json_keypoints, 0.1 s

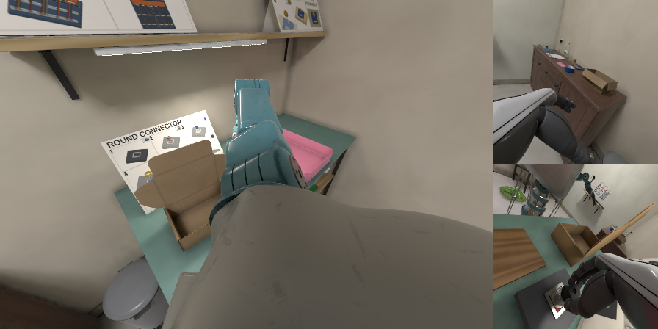R 183 -678 80, 0 0 -100, 48 88 0, 23, tips 12 28 124, 24 65 125, 7 67 125. L 415 194 145, 38 -77 -52, -86 -50 11, 96, tips 15 12 123, 21 -106 124, 4 -106 125. Base. Head -86 39. Camera 86 -85 563, 6 -77 -63, -100 -8 0
{"right": {"points": [182.2, -678.2, 199.5, 172.4, -697.3, 79.6, 192.7, -659.7, 79.5], "thumb": [11.6, 28.1, 124.0], "index": [24.4, 64.8, 124.8], "middle": [6.6, 66.9, 125.0]}, "left": {"points": [370.2, 285.6, 208.2, 365.3, 164.9, 151.9, 465.2, 222.5, 139.0], "thumb": [15.2, 11.9, 123.1], "index": [21.2, -105.6, 124.3], "middle": [4.1, -106.1, 125.3]}, "base": [0.0, 0.0, 0.000], "head": [-1.493, 0.687]}

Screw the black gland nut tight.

{"right": {"points": [182.2, -678.2, 200.5, 172.0, -701.1, 80.6, 193.0, -655.8, 80.5], "thumb": [13.6, 23.1, 124.0], "index": [24.4, 69.8, 124.8], "middle": [6.6, 70.9, 125.0]}, "left": {"points": [370.3, 285.7, 208.1, 365.4, 165.0, 151.8, 465.2, 222.6, 139.0]}, "base": [-0.1, 0.0, 0.000]}
